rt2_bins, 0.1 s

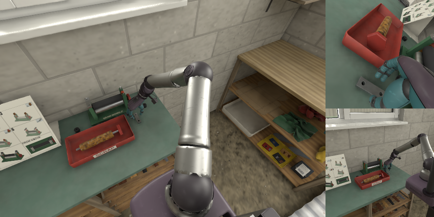R 586 -14 38, 0 2 -100, 1 100 2, 37, tips 15 20 124, 24 73 125, 6 73 125, -10 40 66, -21 39 59. Base. Camera 10 116 803, 55 -30 -78, -47 -88 0

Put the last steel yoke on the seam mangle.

0 128 128 125 128 128 128 155 128 128 128 128 128 128 128 128 128 128 128 128 128 128 128 128 128 128
